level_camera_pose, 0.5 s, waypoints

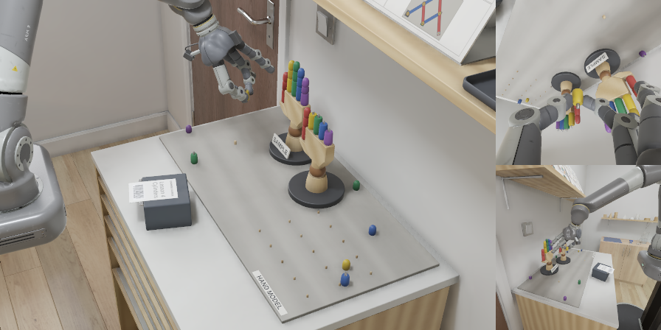R -8 889 1538, 49 86 -13, 39 -8 92, 11, tips 0 -19 175, 30 98 175, 0 15 177, -30 99 175. Base. Camera 1127, 0 59 81, 100 0 0
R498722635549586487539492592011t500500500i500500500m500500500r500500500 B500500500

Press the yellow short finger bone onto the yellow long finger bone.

R501715611533586462583493556000t500526488m500460476
